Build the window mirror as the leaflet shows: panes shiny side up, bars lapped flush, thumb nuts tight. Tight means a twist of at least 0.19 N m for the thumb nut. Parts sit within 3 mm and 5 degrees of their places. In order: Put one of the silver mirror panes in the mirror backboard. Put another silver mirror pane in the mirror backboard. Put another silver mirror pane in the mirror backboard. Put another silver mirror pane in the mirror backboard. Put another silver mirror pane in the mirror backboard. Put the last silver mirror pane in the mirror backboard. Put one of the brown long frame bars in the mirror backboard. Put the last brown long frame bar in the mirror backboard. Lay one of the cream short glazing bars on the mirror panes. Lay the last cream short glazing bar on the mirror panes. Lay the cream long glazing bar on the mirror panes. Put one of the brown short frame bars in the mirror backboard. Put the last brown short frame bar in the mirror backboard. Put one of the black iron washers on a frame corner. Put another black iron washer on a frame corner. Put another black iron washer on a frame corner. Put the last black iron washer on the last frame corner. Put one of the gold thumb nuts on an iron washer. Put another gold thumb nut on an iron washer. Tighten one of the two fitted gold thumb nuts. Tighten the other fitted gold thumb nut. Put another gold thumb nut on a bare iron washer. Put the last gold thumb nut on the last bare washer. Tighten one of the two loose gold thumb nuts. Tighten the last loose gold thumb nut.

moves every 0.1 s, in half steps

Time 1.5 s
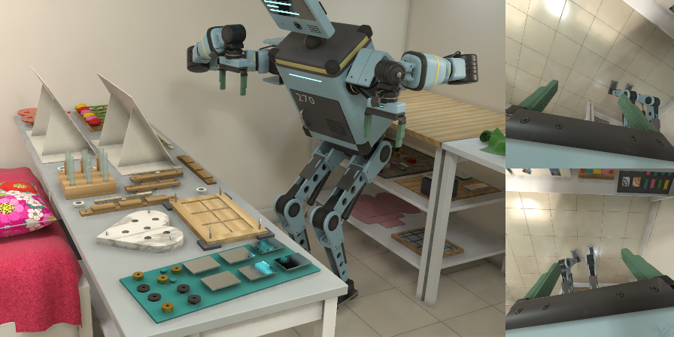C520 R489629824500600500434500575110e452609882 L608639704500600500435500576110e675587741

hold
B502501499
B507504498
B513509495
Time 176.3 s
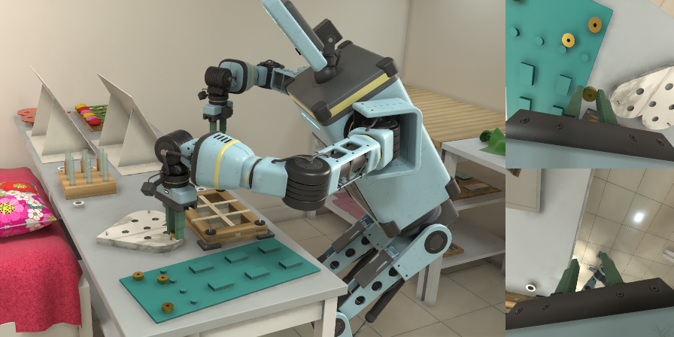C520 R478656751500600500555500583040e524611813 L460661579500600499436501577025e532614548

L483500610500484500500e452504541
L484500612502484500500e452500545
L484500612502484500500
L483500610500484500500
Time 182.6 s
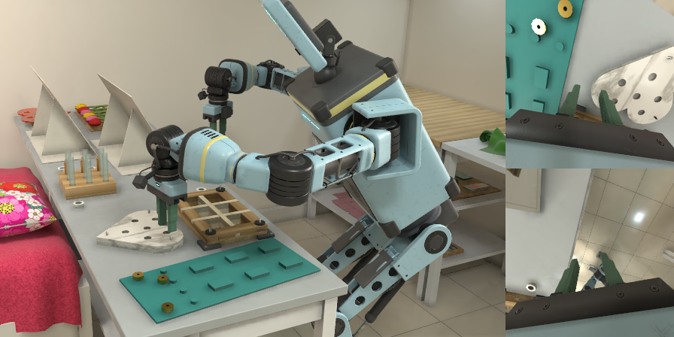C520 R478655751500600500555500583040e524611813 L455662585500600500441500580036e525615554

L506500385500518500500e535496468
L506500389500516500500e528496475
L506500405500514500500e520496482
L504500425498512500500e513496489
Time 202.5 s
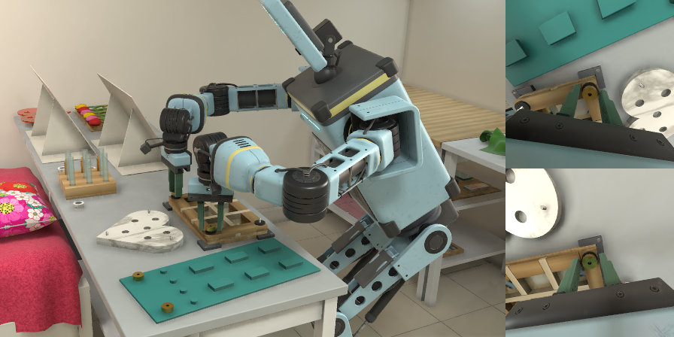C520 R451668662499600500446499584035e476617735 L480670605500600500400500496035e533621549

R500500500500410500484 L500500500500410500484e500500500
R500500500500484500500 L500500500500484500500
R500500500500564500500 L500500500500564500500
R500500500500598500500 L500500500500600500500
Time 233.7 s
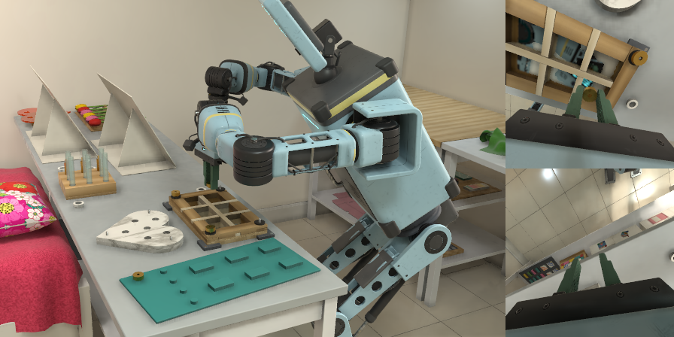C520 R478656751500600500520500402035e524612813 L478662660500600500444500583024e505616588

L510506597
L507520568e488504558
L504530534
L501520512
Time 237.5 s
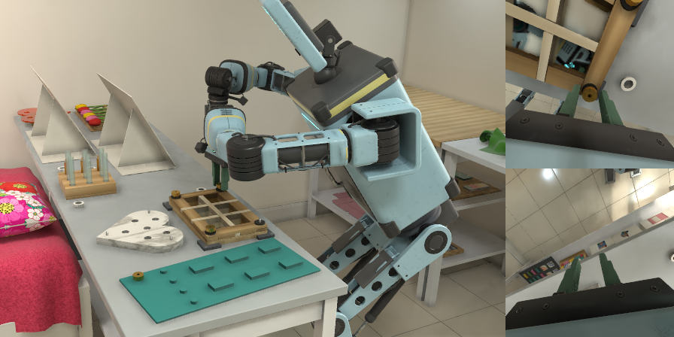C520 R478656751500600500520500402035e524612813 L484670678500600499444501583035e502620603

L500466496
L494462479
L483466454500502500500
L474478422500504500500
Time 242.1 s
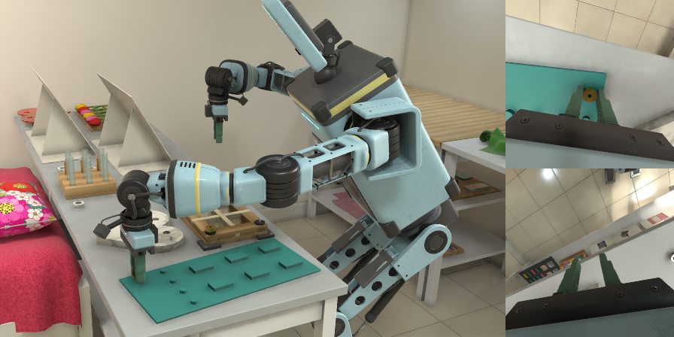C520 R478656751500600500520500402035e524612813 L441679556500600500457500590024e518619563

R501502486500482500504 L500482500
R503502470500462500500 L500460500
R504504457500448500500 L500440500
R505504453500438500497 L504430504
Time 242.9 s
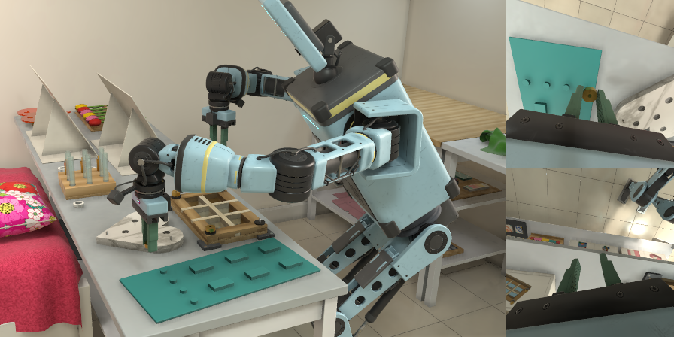C520 R479657737500600500575500434036e511617805 L448662561499600499455501589024e526613553

R503504453500440498500 L578498574502496500500e550504457
R505504449498436498500 L585500580502496500500
R505504447498434500500e460506462 L589502583502494498500
R505504447500434500500 L589502585502494498500
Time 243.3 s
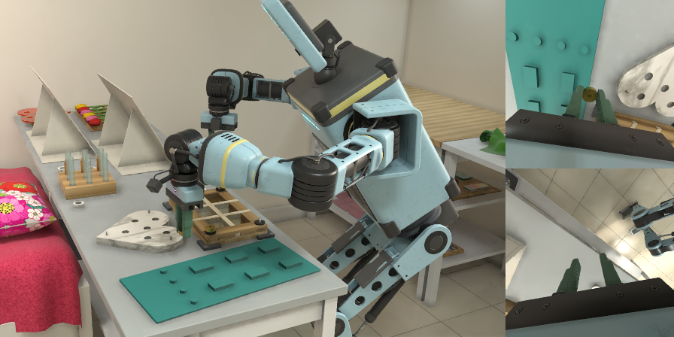C520 R480658725500600500598500483036e502619797 L468661580499600499451501587024e537614545

R503504447500432500500 L589502585502494498500
R503504447498432500500 L587500583502494498500
R505504447498432500500 L587502583502494498500e508498495
R505506447500432500500 L589502583500494498500
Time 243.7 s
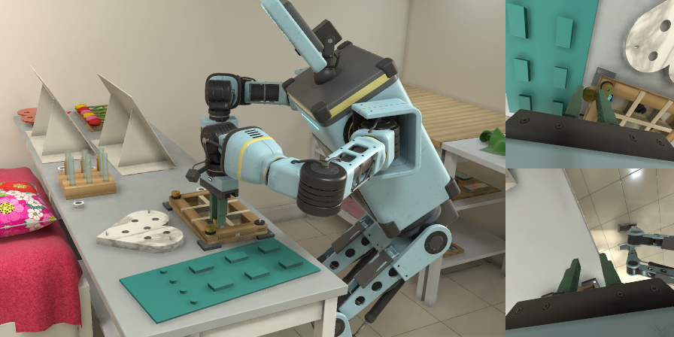C520 R480659715501600500596500528036e493622788 L485661596500600499447501585024e540615542

R505504447500434500500 L589502583500494498500
R505504447498434500500e471486457 L583504580502494500500
R505504449498432500500e474478459 L570510569502494500500
R505504449500432500500e473490453 L547524545
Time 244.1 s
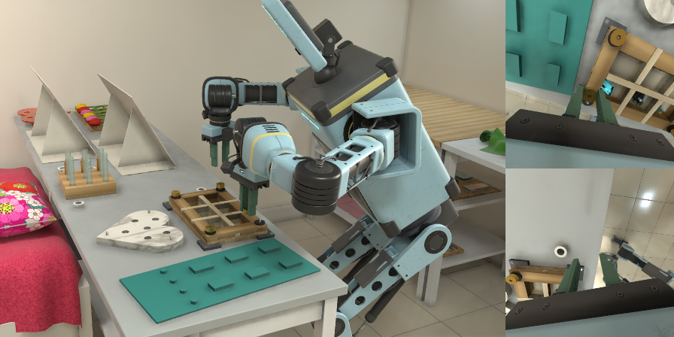C520 R482660701501600500564500577036e487620777 L505662614499600499443501582024e537615545

R505506447500432500500e474500448 L525530524
R502504445498432500500 L509520509
R503504447498434500500
R505506449500434500500
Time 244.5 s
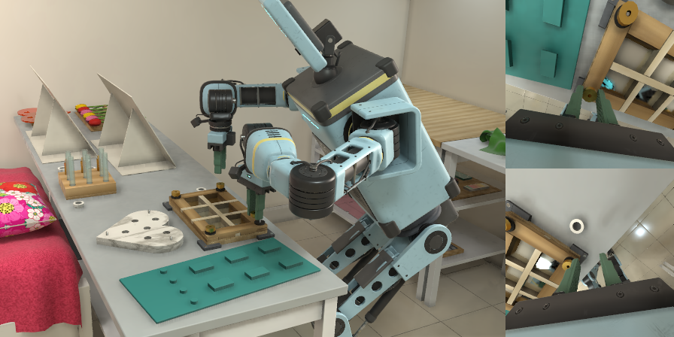C520 R482661690501600500518500598036e481621766 L509666617500600499443501582024e536618546

R505504449500434500500
R503502455500442500500
R502502464498452500500
R503504474498464500500
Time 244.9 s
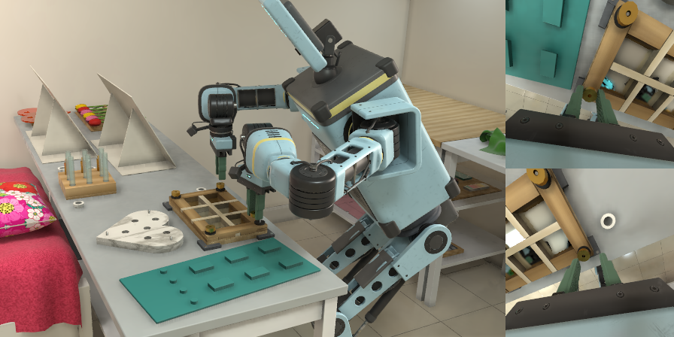C520 R483661681501600501477499597036e478621756 L509666617500600499443501582024e536618546

R502502484500478500500
R501500492500490500500
R500500498
hold
hold
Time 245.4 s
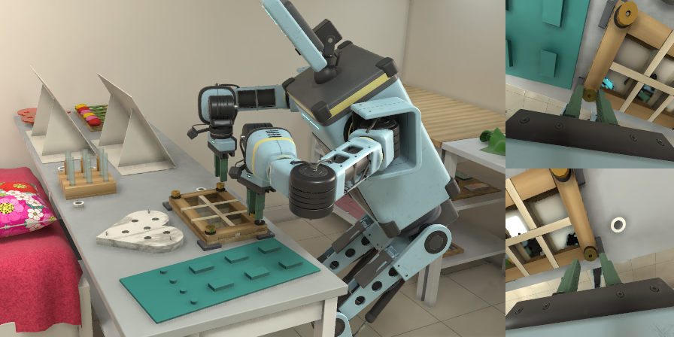C520 R483662677501600500463500593036e478621753 L509666617500600499443501582024e536618546

L502500502
L504500504
L507500507
L509502507502500498500
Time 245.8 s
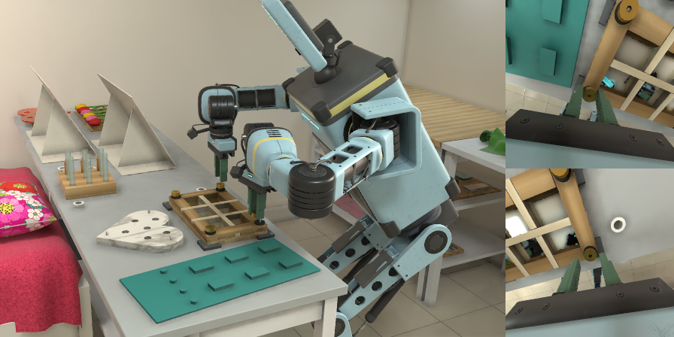C520 R483662677501600500463500593036e478621753 L510666618500600499443501582024e535618546

L509502507
L507500507
L507500507
L507504505
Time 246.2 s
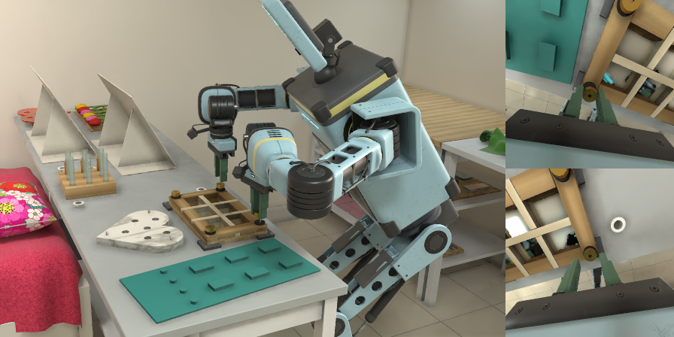C520 R483662677501600500463500593036e478621753 L511667620501600500443501582024e535618547

L505506506
L502508504
L502510500
L500510500
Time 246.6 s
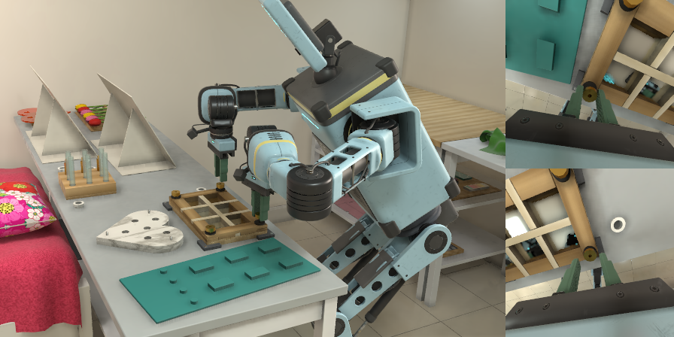C520 R483662677501600500463500593036e478621753 L512668620501600500443501582024e535619547

L500510500
L500512500
L500510500
hold
L500500500
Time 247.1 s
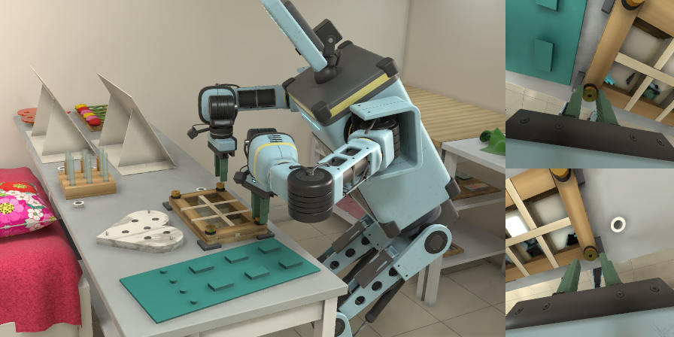C520 R483662677501600500463500593036e478621753 L512670620501600500443501582024e535621547

hold
hold
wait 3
R498516500500500502500
R496530502 L500500502
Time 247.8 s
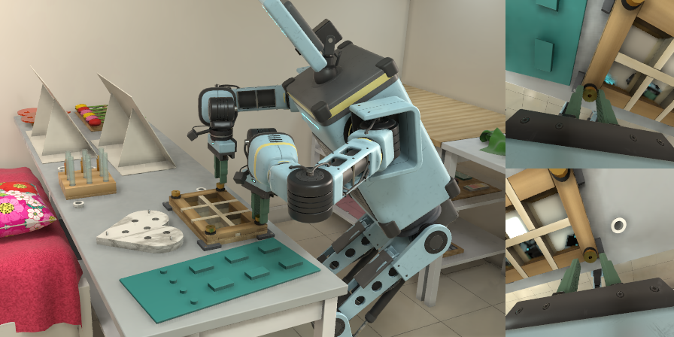C520 R483664678500600501463499593036e478622753 L512670620501600500443501582024e535621547

R498532502498500502500
R500524500
R500514500
hold
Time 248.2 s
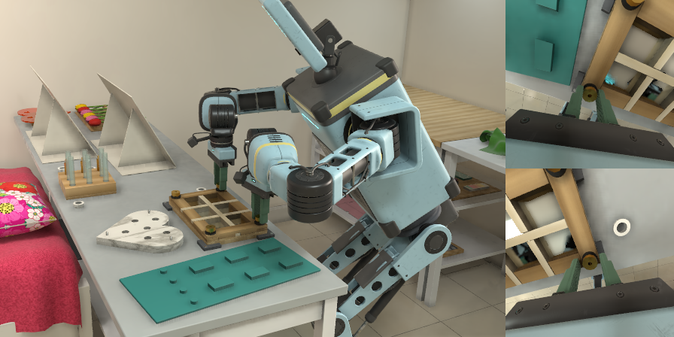C520 R483669678499600500463500593036e479625754 L512670620501600500443501582024e535621547

hold
hold
R500500500500544500483 L500500502500542500504
R500500500500586500500 L500500502502586500500
R500500500500600500500 L500500502502602500500
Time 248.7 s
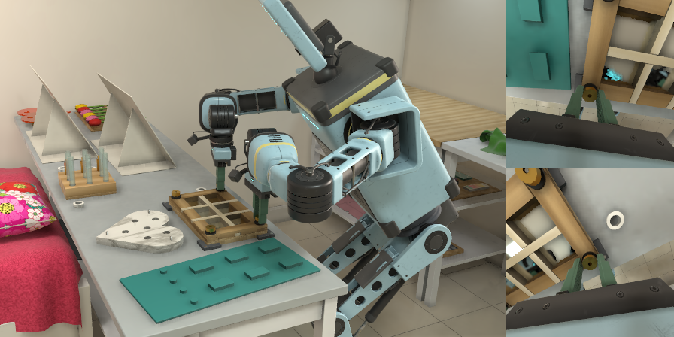C520 R483669678499600500495500600025e479626754 L512670620501600500471500596025e535621547

R500500500498602500500 L500500502500604500500e498492500
R500500500498602500500 L500500502500604500500
R500500500498602498493e498490504 L500500502500604500500
R500500500498602498504e496480504 L500500502500602500500
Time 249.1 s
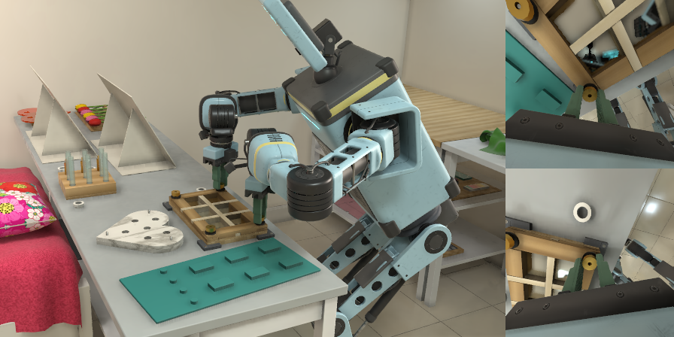C520 R483669678499600500559501581024e479626754 L512670620501600500538500593025e535619547

R500500500498602500500 L500500502502604500500
R500500500500602500500 L500500502502604500500
R500500500500602500500 L500500502500602500500e498492500
R500500500498602500500 L500500502500602500500
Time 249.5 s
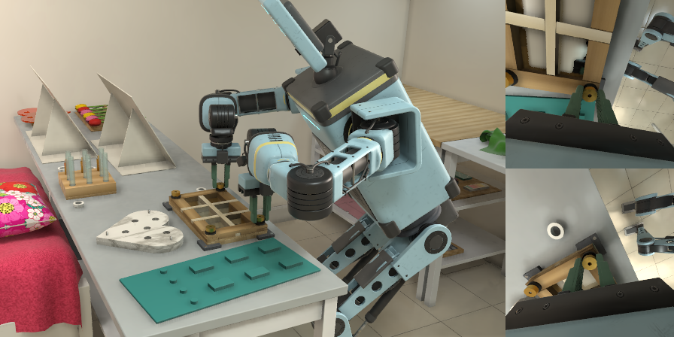C520 R483669678499600500599501516024e479627754 L512670620501600500592499539025e535619547

R500500498498602500500 L500500502500602500500
R500500498498602500500e498488500 L500500500500602500500
R500500500498602500500e496476502 L500498500500602500500
R500500500498602500500 L498498500500602500500
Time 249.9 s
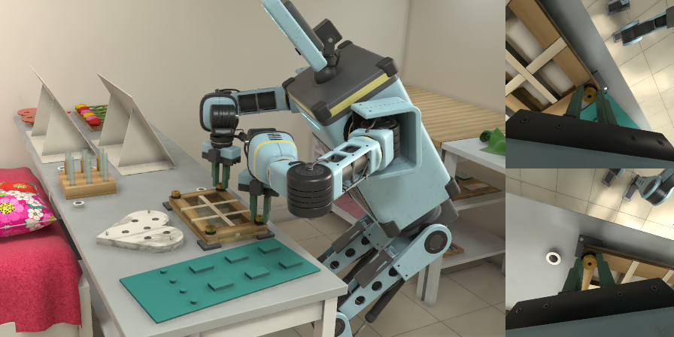C520 R483669678498600499581501442024e479626755 L512670620501600500593499463023e534618547

R500500500500602498500 L498498500500602500500e498492500
R500500500498602498500 L498498500500602500500
R498500500498602500500e502508498 L498498500502602500500
R498500500498602500500e496480502 L498498500502602500500
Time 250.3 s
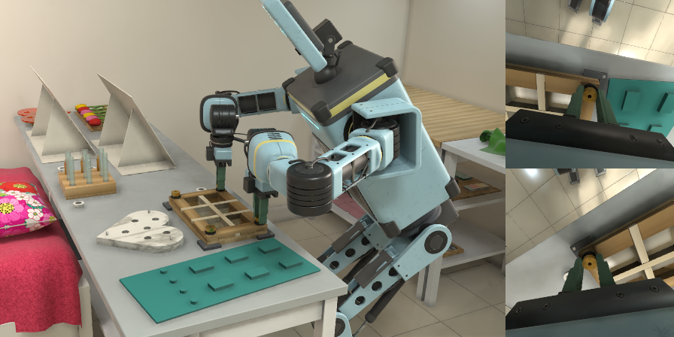C520 R483669678498600499517500401024e479628754 L512670620501600499539499408023e535617547

R498500500498602500500 L498498500500602500500
R500500500498602498500e500496498 L498498500500602502500e500492500
R500500500500602498500 L498498502502602502500
R500500500500602500500 L498498502502602500500
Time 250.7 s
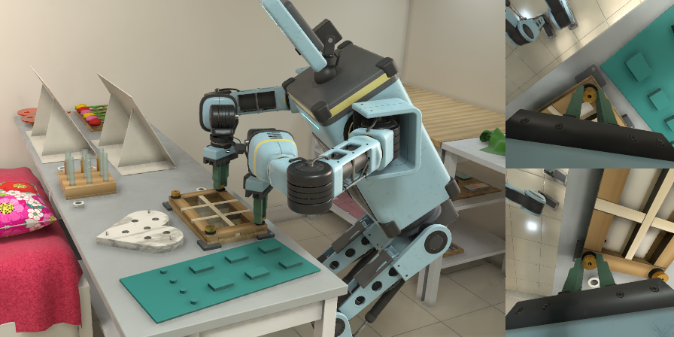C520 R483669678498600500442499418024e479626754 L512670620501600499463500407023e535616546

R500500500498594500500 L498498502502594500500
R500500500498558500500 L498498502502558500500
R500500500500520500500 L498498502500520500500
hold
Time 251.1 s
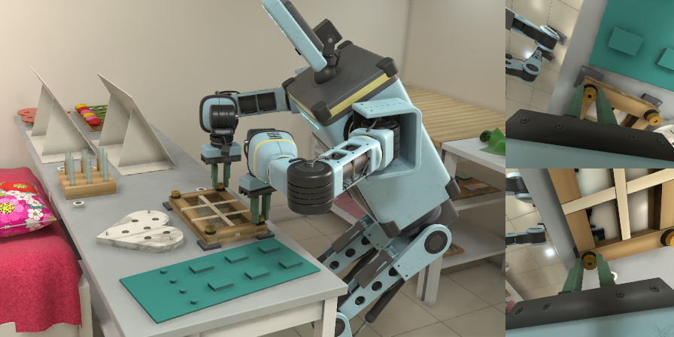C520 R483669678498600500408499461024e479628754 L512670620501600499420500440023e535616547

hold
L500500500500500500500
hold
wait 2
R500500500500456500514 L498500502500454502514
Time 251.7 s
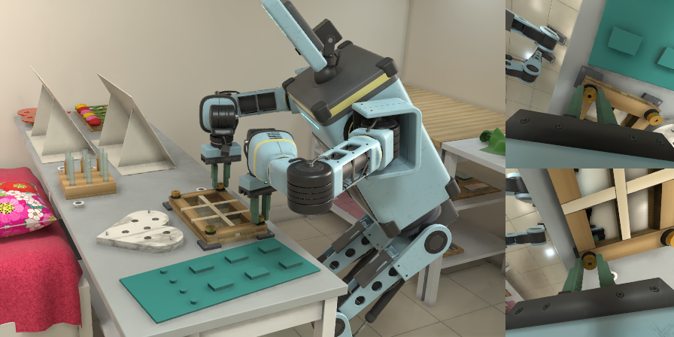C520 R483669678498600500408499461024e479628754 L512670620501600499420500441023e535616547

R500500500500412500511 L498498502500410502512
R498500500500396500500 L500498502500396500500
R500498500500396502500 L500500500500396500500e500500500
R500500500502396502500 L500502500500396500500
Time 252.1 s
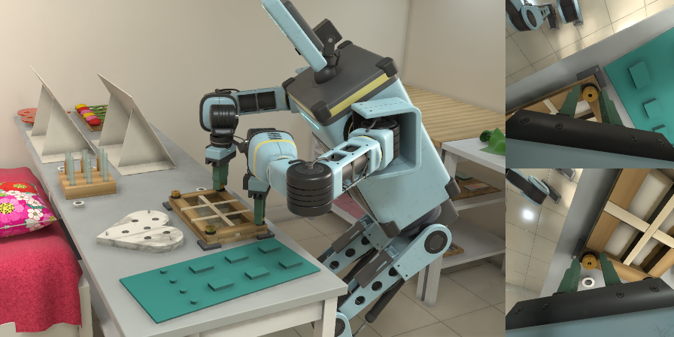C520 R483669678498600500458499409035e479626754 L512670620501600500480500402035e534617547

R500500500502394500500 L500500500500396500500
R500500500502394500500 L500500500500396500500
R500500500500396500500e498486504 L500500500500396500500e500500500
R500500500500396500500 L500500500500394500500
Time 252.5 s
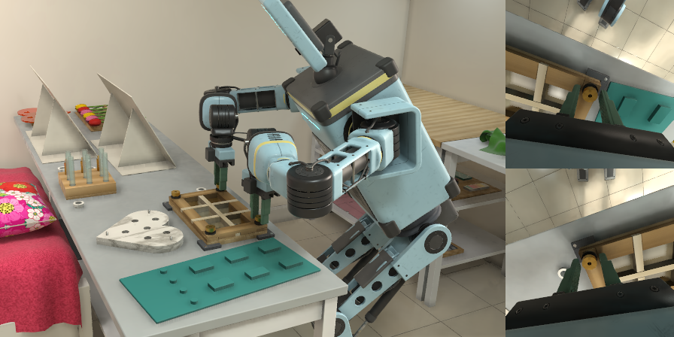C520 R483669678498600499545500411035e478623755 L512670620501600500565500424035e535618547

R500500500500396500500 L500500500500394500500
R500500500500396500500 L500500500500396500500
R500500500500396502500 L500500500500396500500e500500500
R500500500500396502500 L500500500500396498500
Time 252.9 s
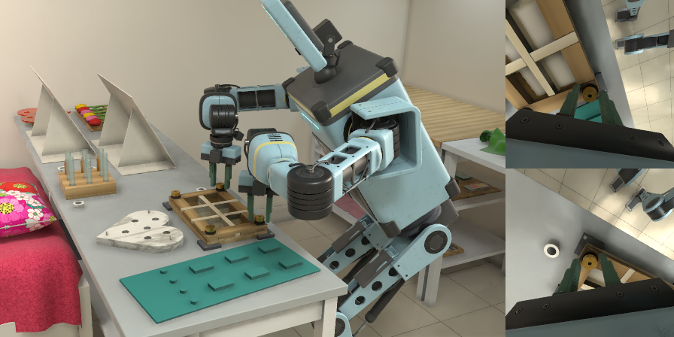C520 R483669678498600499595501470035e478622755 L512670620501600500600499493035e535619547

R500500500502396500500 L500500500500396498500
R500500500502396500500 L500500500500396500500
R500500500500394500500e498486500 L500500500498396500500e500502500
R500500500500394500500 L502500500498396500500
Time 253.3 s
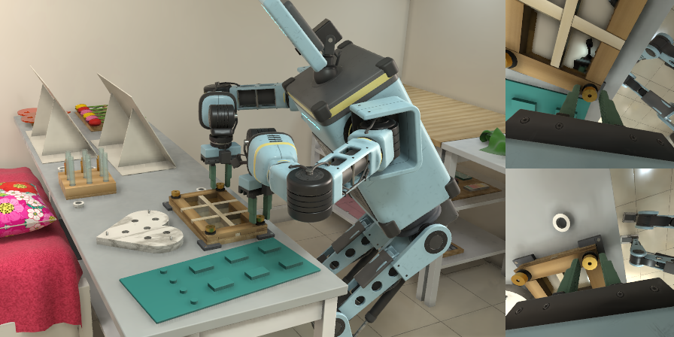C520 R483669678499600499588501548035e478620755 L512670620501600500574500567035e535620547

R500498500500396500500 L500500500500394500500
R502500500502396502500 L500500500500394500500e500502500
R500500500502396502500 L500500500500396500500
R500500500502396500500 L500500500500396500500
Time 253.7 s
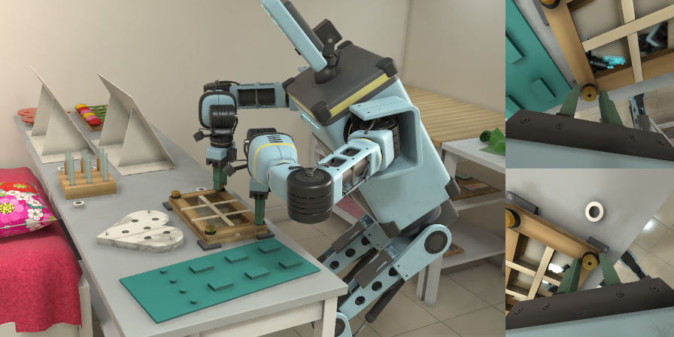C520 R483669678499600500527500596035e478619755 L512670620501600500503500600035e535621547

R500500500500396500500 L500500500500396500500
R500500500500396500500 L500500500500396500500e500504502
R500500500502396500500 L500500500500396500500
R500500500502394500500 L500500500500396500500
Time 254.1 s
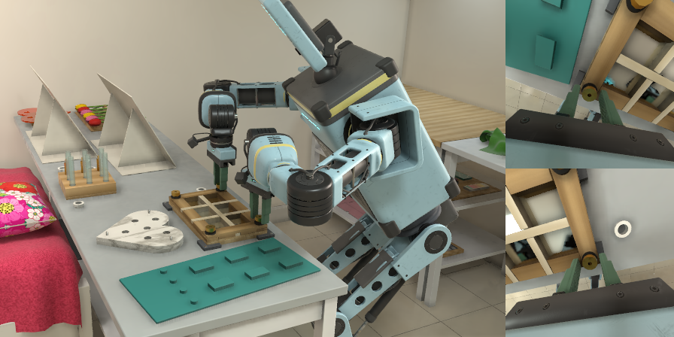C520 R483669678499600500450499586035e478618755 L512670620501600500431501572035e535622547

R500500500500394500500e500488500 L500500500500396500500e500502500
R500500500500396502500 L500500500500394500500
R500500500500410502484 L500500500500410500484
R500500500500484500500 L500500500500484500500
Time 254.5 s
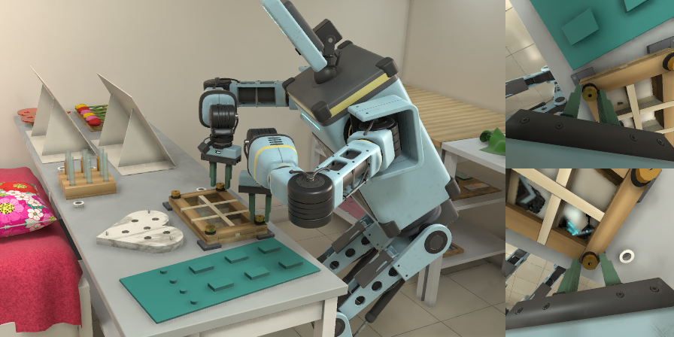C520 R483669678498600500407499537028e478616755 L512670620501600500401501514024e535624547

R500500500500564500500 L500500500500564500500
R500500500500600500500 L500500500500598500500e498492500
R500500500500604498500 L500500500500604500500
R500500500498604498493e500500504 L500500500500606500495
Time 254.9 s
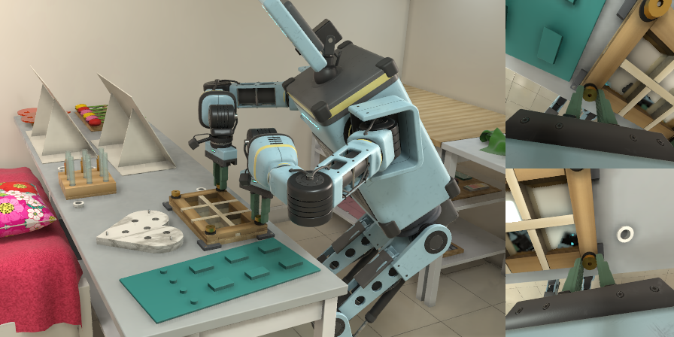C520 R483669678499600501446499584025e478617755 L512670620501600500428501569023e535623547

R500500500498606500504 L500500500500606500500
R500500500498606500500 L500500500502604500500e500490500
R500500500498604500500 L498500500502604500500
R500500500498604500500 L498500502500604500500
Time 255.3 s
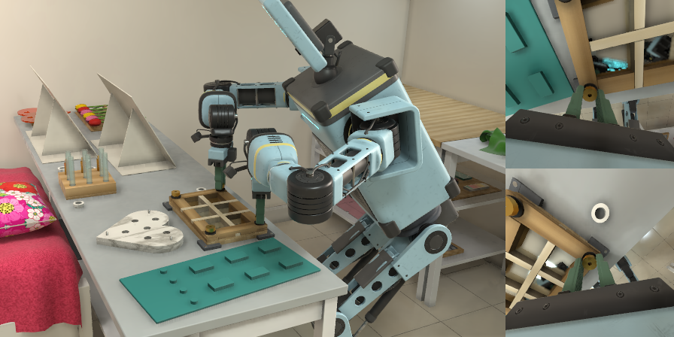C520 R483669678499600500533500594024e478618755 L512670620501600500509500600023e535621547

R500500500498604498500 L498500502500604500500
R500500500498604498500 L498500502502606500500e500490498
R500500498498604500500 L500500502502606500500
R500500498498606500500e500500500 L500500502502604500500
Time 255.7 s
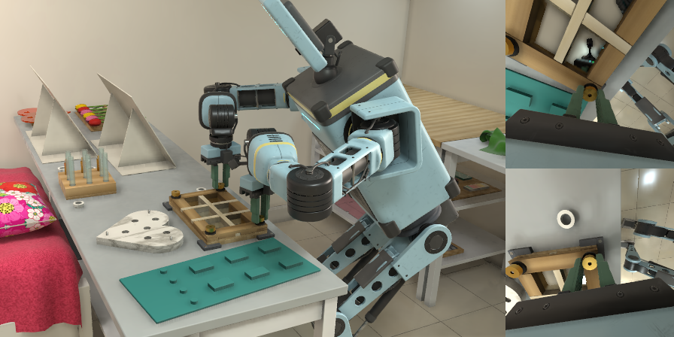C520 R483669678499600499591501542024e478620755 L512670620501600499578500562023e535620547

R500500498498606500500 L500500502502604500500
R500500498498604500500 L500500502502604500500
R500500498498604500500 L500500502502606500500e500492500
R500498498498604500500 L500500502502606500500
